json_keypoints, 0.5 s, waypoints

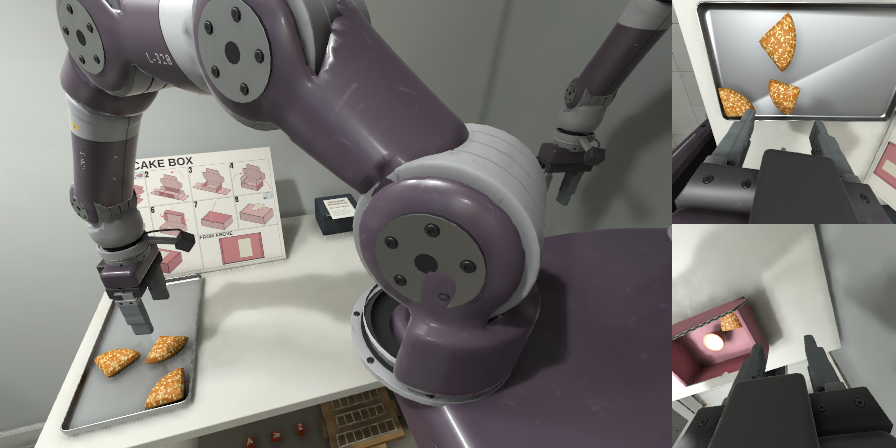R 414 -322 1068, 0 0 -100, -19 -98 0, 50. L 393 521 977, 0 0 -100, 98 -17 0, 71. Base. Camera -102 312 1418, 82 -22 -53, -26 -97 -1
{"right": {"points": [414.8, -322.0, 1187.5, 421.1, -287.4, 1067.6, 407.7, -355.8, 1067.4]}, "left": {"points": [393.0, 521.3, 1097.4, 437.7, 513.4, 977.5, 348.5, 529.1, 977.4]}, "base": [0.0, 0.0, 0.000]}

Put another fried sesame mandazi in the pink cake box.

{"right": {"points": [414.7, -322.7, 1187.4, 421.0, -288.0, 1067.6, 407.6, -356.4, 1067.3]}, "left": {"points": [391.8, 521.5, 1054.7, 435.0, 514.2, 934.7, 348.5, 528.6, 934.7]}}
